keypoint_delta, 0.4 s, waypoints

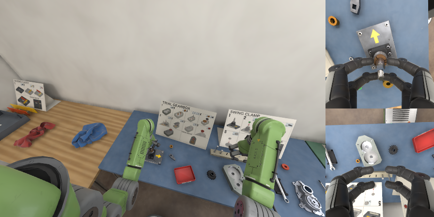R 407 612 281, 0 100 0, -97 0 24, 22, tips 18 -19 131, 18 19 130, -18 19 130, -18 -19 131. L -94 761 412, 0 100 0, -54 0 -84, 25, tips 19 21 131, 18 -20 130, -18 -7 131, -18 7 131. Base. Camera 842, 0 67 74, 100 0 0

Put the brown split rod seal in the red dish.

R500500500t500500500i500500500m500500500r500500500 L500500500510500515490500485t500495499i500505498m500505497r500494497 B500500500
